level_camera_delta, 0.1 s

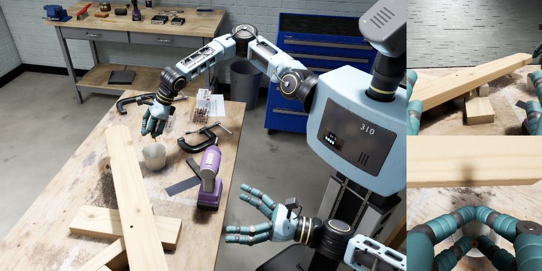R -197 674 878, -44 89 -16, -33 0 94, 0, tips 19 -6 130, 19 7 130, -19 8 131, -19 -8 131. L 84 603 469, -94 0 33, 33 0 94, 112, tips 19 66 131, 19 -66 131, -19 -66 131, -19 66 131. Camera 1734, 0 62 79, 100 0 0

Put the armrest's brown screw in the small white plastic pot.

R500507501t500502500i500497498m500495498r500505498 L500500500t500500500i500499499r500500500
